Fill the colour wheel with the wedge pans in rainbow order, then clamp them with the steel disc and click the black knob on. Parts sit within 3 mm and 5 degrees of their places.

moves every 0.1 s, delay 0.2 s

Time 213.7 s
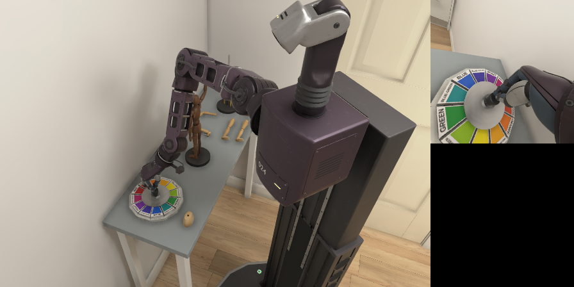C543 R447742446499600500406499466000t514538603i520541605m506540604r492534550l482533545e483642486

R501508500t502515493r500501498l500501499
R500503502i498490496
R501500504t503513494i500491496m501495497r500501499
R501498503t502503498i501498499m502503500r500500502l500500501
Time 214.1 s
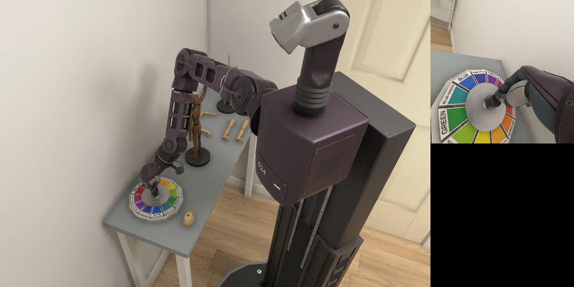C543 R447742445499600500406499466000t511539602i518541605m503539603r492535548l482534543e483642486

R502497500t501487502i501514502m502514502r500499505l501499505
Rt500478502i500519500m501521502r500499504l500499504
R502498498t500479503m501519502r500499506
R503500499i499510499m501512500l500500501
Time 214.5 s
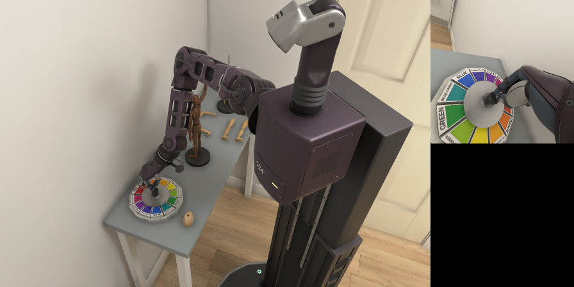C543 R447742446500600501406500466008t513530604i520551607m505550605r492534551l482534546e483641487

R503500499r500500503l500500501
Rt500498500l500500501
Ri500501500l500500501
R500500499l500499502
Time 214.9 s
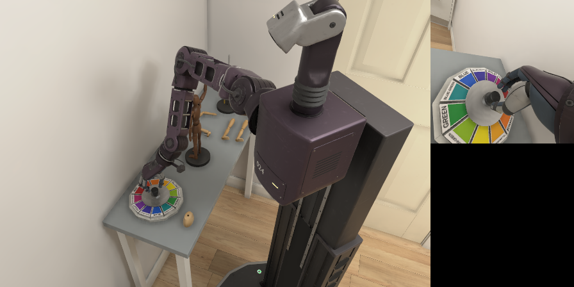C543 R448741446500600501406500466031t513518605i520561606m506562605r492534555l482534548e483641487

R500502499
R500507499
R501510499t500506500i500494500m500496501
R501510499
R501507499i500494500m500495500
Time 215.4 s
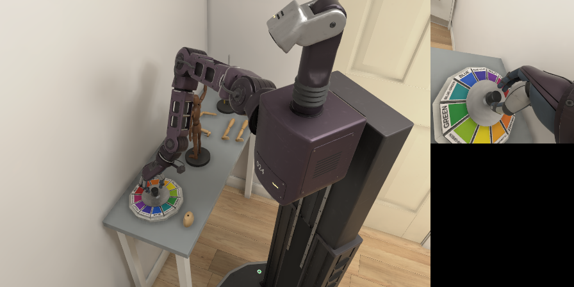C543 R448744446500600501406500466030t513518605i520561606m506561605r492534555l482533550e483642486

Rt500505500i500494500m500494500
Rt499500500i500499500m500494500
Rt500501499i500498499m500499499
Rt500508498i499495498m500497498r500500499
Rt501515496i499491498m499494497r500500498l501501498
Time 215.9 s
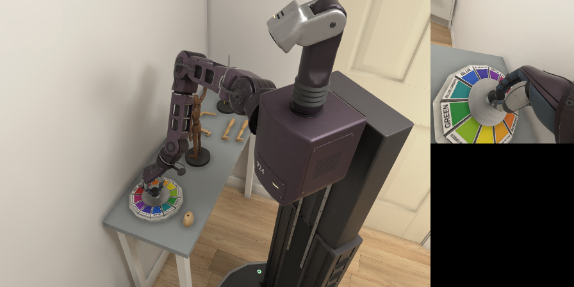C543 R448745446500600501406500466021t513522605i520556606m506556606r492534555l482533550e483644486

Rt501517495i499491498m499493497r500500497
R500499499
R500498499t502516495i498490497m500492497r500500498l500500498
Rr500500498
R500498499t502517495i498489497r500500498l500500498
Rt502518494r500500498l500500498
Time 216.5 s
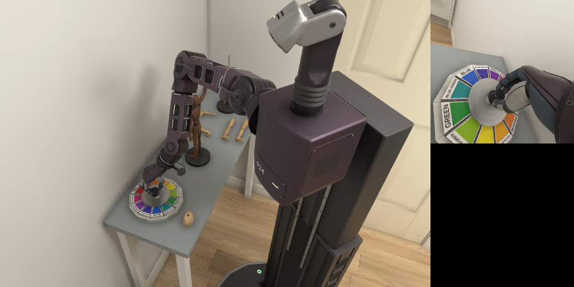C543 R448745446500600501406500466018t513524604i520555606m505555605r492534552l482533547e483644486

Rr500500498
Rr500500498l500501498
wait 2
R500499499t501512497i499493498m500495498
R500500499t500503500i500498500m500499500
Rt500499500i500502500m500502500l500499501
Rt500497500i500504500m500504500
Rt500494500i500508500m500507500r500500501
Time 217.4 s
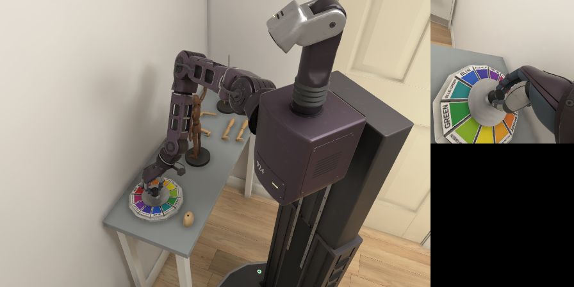C543 R448745446500600501406500466021t513522605i520556606m505556605r492534549l482534544e483644486

Rt500489499i500511499m500510500r500500503l500500503
R501496499t500492499i500507499m500507500r500499503l500500503
R501491499t500497500i500502500m500502500r499501504l501499503
R500480499500497500500t500489500i500511500m500511500r499501503l501499502
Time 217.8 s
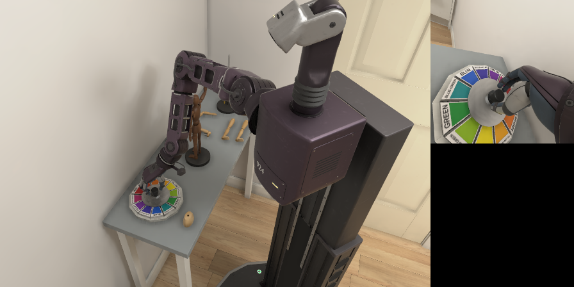C543 R448745446500600501406500466039t512514604i520566605m505565605r492533551l482533547e483644486

R501470499500494500500t500485500i500515500m500515500r500501503l500499502
R506461497500488500500m500514500r500500502
R514458494500483500500l500500501
R526459490500479500500r500500501
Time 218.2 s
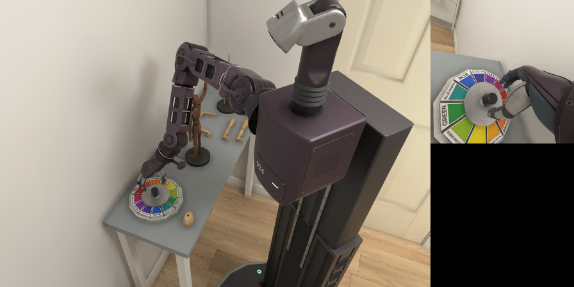C543 R448735446500600501409500459065t512501604i520579605m505578605r492534555l482532549e485635489

R535463486500479500500
R538474485500483500500
R534483486500489500500
R522493490500495499500
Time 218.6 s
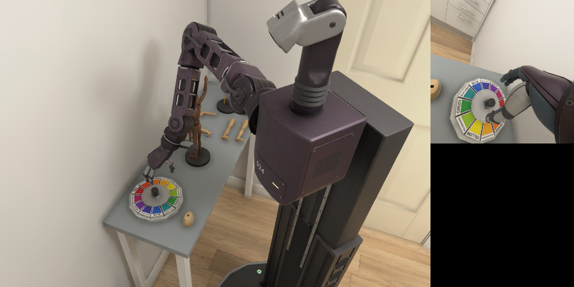C543 R460721442499600501423500437070t512498604i520581605m505580605r492534555l482532550e491622492

R511497495500498499500
hold
hold
hold
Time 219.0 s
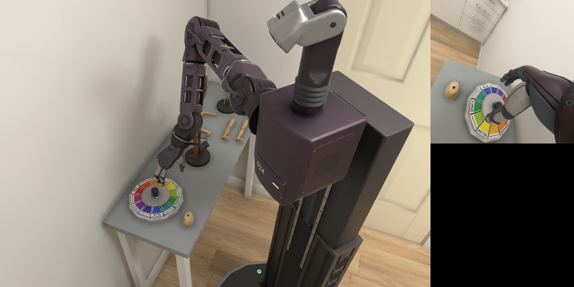C543 R466719440499600501426500433070t512498604i520581605m505580605r492534555l482532550e492620493

hold
R500500498
R499500498
hold
R500500498
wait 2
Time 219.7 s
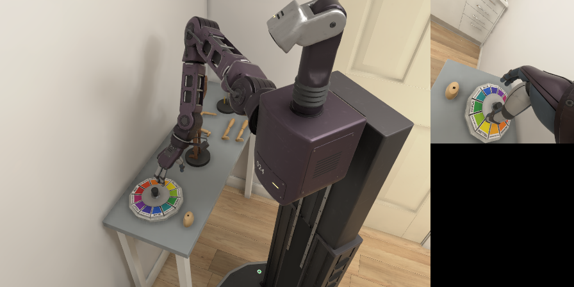C543 R466719439500600501426500433070t512498604i520581605m505580605r492534555l482532550e491620493

R500500499
hold
hold
hold
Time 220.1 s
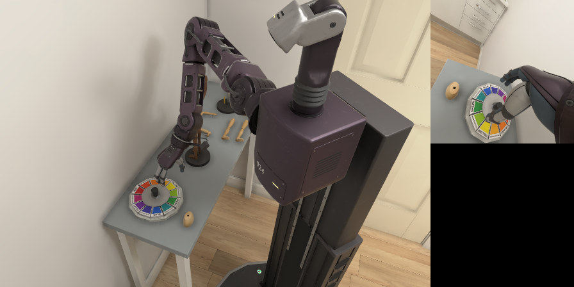C543 R466719439500600501426500433070t512498604i520581605m505580605r492534555l482532550e491621493

hold
hold
hold
hold
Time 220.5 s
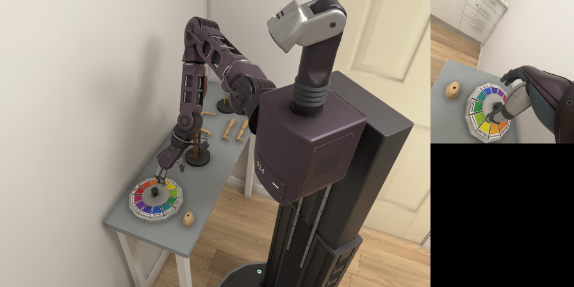C543 R466719439500600501426500433070t512498604i520581605m505580605r492534555l482532550e491621493

done
